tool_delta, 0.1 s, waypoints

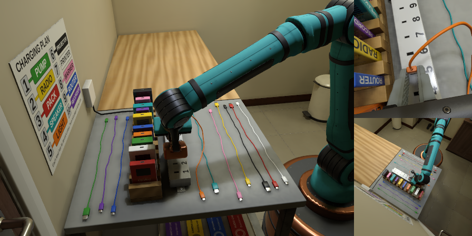R -39 533 746, -6 81 59, 99 0 10, 15. Base. Camera 1399, -2 53 85, 100 4 0

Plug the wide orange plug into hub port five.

R497500504500500500485 B500500500
